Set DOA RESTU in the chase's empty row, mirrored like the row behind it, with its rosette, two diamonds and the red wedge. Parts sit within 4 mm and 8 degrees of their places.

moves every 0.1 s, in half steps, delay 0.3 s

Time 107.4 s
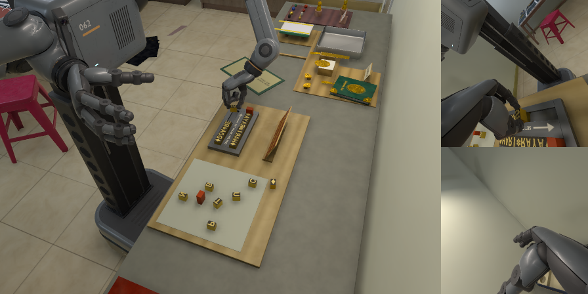C547 R465580356599512489490496401096t517487622i529606623m506607625r482607621e336584368 L503689477495597476600507505009t517472624i525437626m506456568r487459561e507586545

L496516498500508500500
L498508500
hold
L500500500
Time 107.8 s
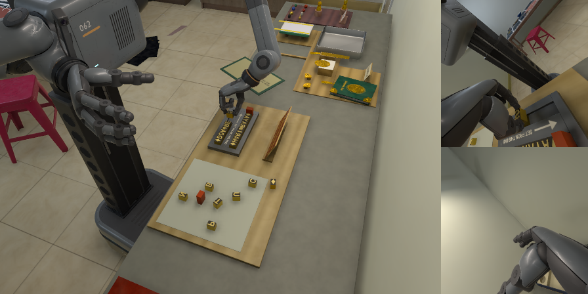C547 R465580356599512489490496401096t517487622i529606623m506607625r482607621e336584368 L501694476490597477599507488009t517472624i525437626m506456568r487459561e510589539

hold
hold
L500502500502498500500
L500504500506496501500
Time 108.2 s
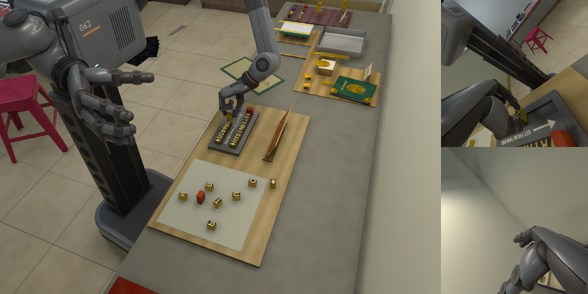C547 R465580356599512489490496401096t517487622i529606623m506607625r482607621e336584368 L501694476490597477599507488009t517472624i525437626m506456568r487459561e510589539

L500510500506496501500
L500516498
L500516498
L500512500
L500510502
